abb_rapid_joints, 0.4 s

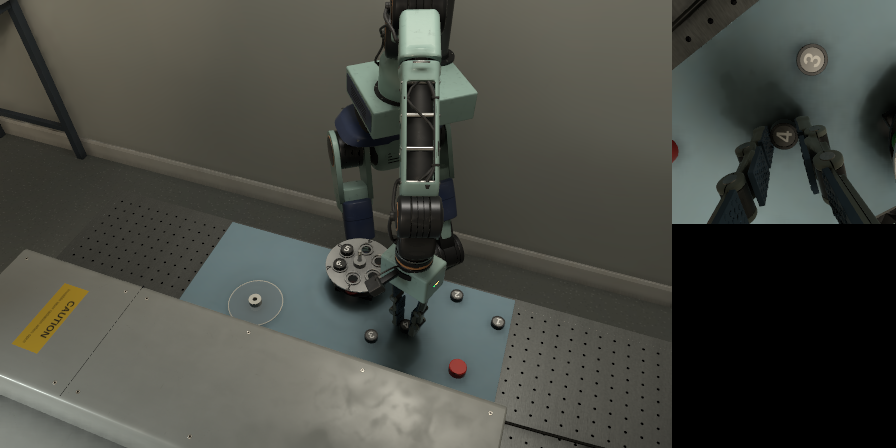R joints 22 49 2 80 -2 51 39, 586 -206 33, 1 0 -100, -84 -54 -1, 24. Torso joints 383. Camera 1124 -484 941, -66 18 -73, 29 96 -2
MoveAbsJ [21.7,49.1,2.2,79.6,-2.2,50.6,38.7], vmax, fine, tool0;
g_MoveTo 24.3;
Set_torso [383.0];

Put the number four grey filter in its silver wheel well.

MoveAbsJ [22.6,37.6,2.2,91.3,-1.6,50.6,37.7], vmax, fine, tool0;
g_MoveTo 13.1;
